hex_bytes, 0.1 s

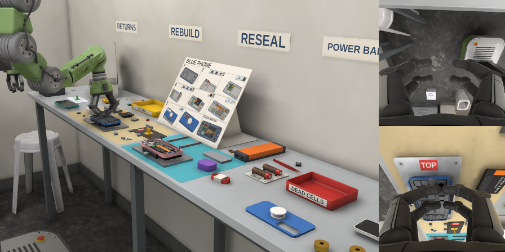R -357 459 1716, 14 98 -17, 81 -1 59, 0, tips 18 -9 127, 18 7 127, -18 10 130, -18 -10 130. L -867 427 2051, 0 100 0, 58 0 -81, 35, tips 18 26 130, 18 -25 130, -18 -25 130, -18 25 131. Base. Camera 485, 0 28 96, 100 0 0

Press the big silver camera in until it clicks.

7F68047D2800800800EF680080080080080080080081A8008007F37F3800800800800800800B87800800800800800800800800800800800800800800800
